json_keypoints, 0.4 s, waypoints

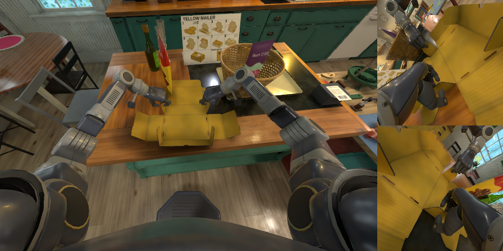R 606 -113 59, 21 6 -98, -4 100 5, 12, tips 17 26 105, 18 64 106, 6 43 73, -10 40 66, -21 39 59. L 597 145 58, 20 -5 -98, -1 100 -5, 12, tips 17 -27 106, 18 -65 106, 6 -44 73, -10 -40 65, -21 -39 59. Base. Head 0 57. Camera 105 0 626, 54 0 -84, 0 -100 0
{"right": {"points": [581.2, -119.7, 175.9, 606.6, -128.9, 57.9, 605.4, -96.7, 59.5], "thumb": [16.7, 26.5, 105.1], "index": [17.7, 64.4, 106.3], "middle": [6.3, 43.1, 73.4], "ring": [-9.9, 40.2, 65.6], "little": [-21.2, 39.2, 59.0]}, "left": {"points": [573.3, 150.7, 175.6, 597.3, 161.3, 57.4, 597.5, 128.9, 59.0], "thumb": [16.8, -26.7, 105.7], "index": [17.7, -64.8, 106.2], "middle": [6.3, -43.5, 73.4], "ring": [-9.8, -40.2, 65.4], "little": [-21.5, -39.1, 59.2]}, "base": [0.0, 0.0, 0.000], "head": [-0.004, 0.997]}

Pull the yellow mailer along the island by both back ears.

{"right": {"points": [581.3, -119.6, 176.0, 606.5, -126.3, 58.1, 605.5, -99.2, 59.4], "thumb": [17.4, 30.8, 106.5], "index": [18.2, 60.9, 107.8], "middle": [6.3, 44.1, 74.4], "ring": [-9.9, 40.2, 65.9], "little": [-21.3, 39.1, 60.0]}, "left": {"points": [573.2, 150.8, 175.8, 597.2, 158.9, 57.7, 597.4, 131.4, 59.1], "thumb": [17.1, -30.6, 106.3], "index": [17.6, -60.7, 107.7], "middle": [6.3, -43.5, 74.1], "ring": [-9.8, -40.2, 65.7], "little": [-21.2, -39.3, 59.4]}, "head": [-0.003, 0.995]}
